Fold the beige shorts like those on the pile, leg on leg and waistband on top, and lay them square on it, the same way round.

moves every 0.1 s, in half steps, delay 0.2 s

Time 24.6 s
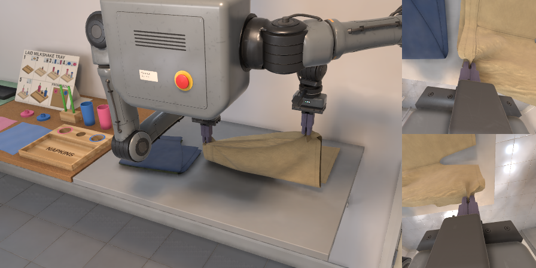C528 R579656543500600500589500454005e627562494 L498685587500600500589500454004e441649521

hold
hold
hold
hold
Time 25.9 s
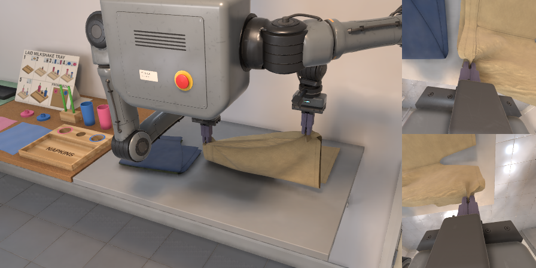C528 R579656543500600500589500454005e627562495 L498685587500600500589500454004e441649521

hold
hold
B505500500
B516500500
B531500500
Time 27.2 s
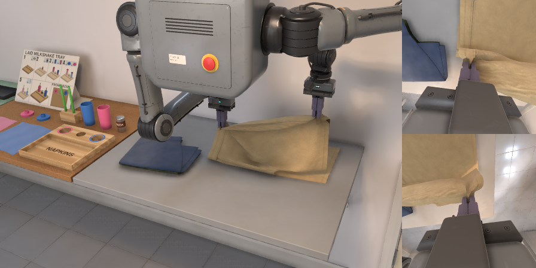C528 R596656576500600500589500454005e645562529 L515685621500600500589500454004e459649555

hold
hold
hold
hold
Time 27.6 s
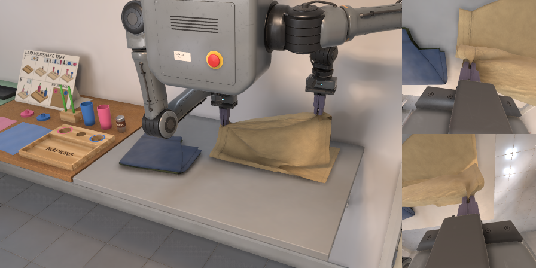C528 R597656578500600500589500454005e645562530 L516685623500600500589500454004e459649556

hold
R500500500
hold
hold
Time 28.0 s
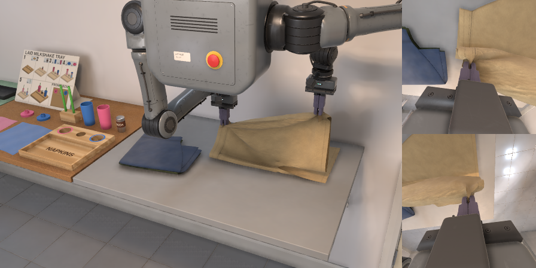C528 R597656578500600500589500454005e645562530 L516685623500600500589500454004e459649556

hold
hold
hold
hold
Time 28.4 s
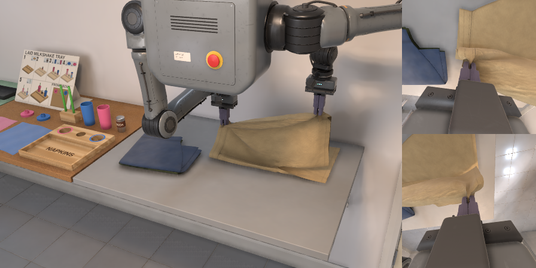C528 R597656578500600500589500454005e645562530 L516685623500600500589500454004e459649556

hold
hold
hold
hold
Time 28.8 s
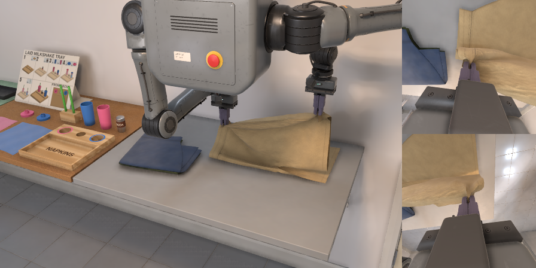C528 R597656578500600500589500454005e645562530 L516685623500600500589500454004e459649556

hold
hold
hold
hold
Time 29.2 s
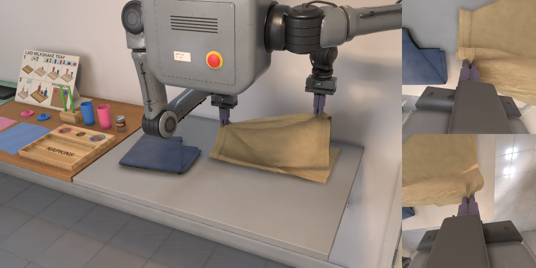C528 R597656578500600500589500454005e645562530 L516685623500600500589500454004e459649556

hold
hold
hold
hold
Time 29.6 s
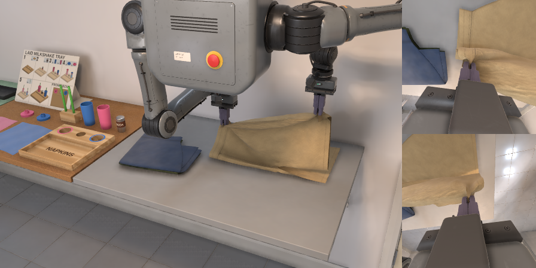C528 R597656578500600500589500454005e645562530 L516685623500600500589500454004e459649556

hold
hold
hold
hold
